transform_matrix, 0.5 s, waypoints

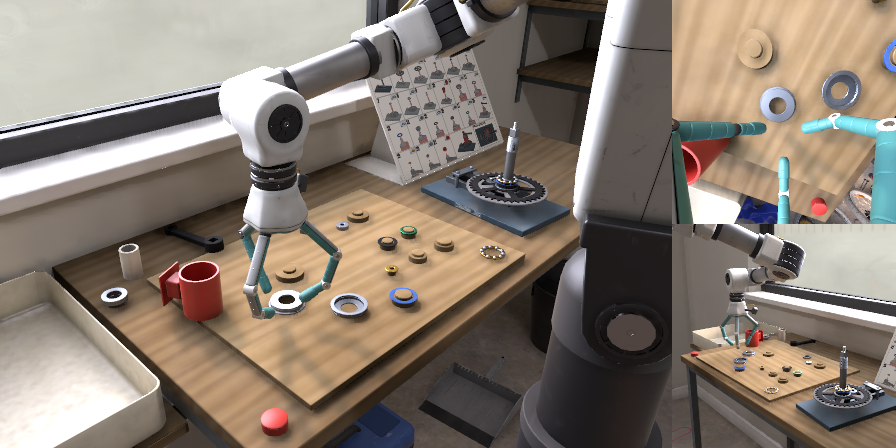R 408 -159 31, 0 0 -100, -88 47 0, 53, tips 0 -33 175, 29 17 175, -29 17 175. Base. Camera 76 456 532, 33 -82 -46, -93 -37 0
matrix: -0.474 -0.880 -0.002 0.408 -0.880 0.474 0.004 -0.159 -0.002 0.004 -1.000 0.031; gripper: 0.053; thumb: 0.000 -0.033 0.175; index: 0.029 0.017 0.175; middle: -0.029 0.017 0.175
base: 0.000 0.000 0.000

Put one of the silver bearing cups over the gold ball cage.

matrix: -0.372 -0.928 -0.004 0.418 -0.928 0.372 0.005 -0.201 -0.003 0.006 -1.000 0.030; thumb: 0.000 -0.034 0.175
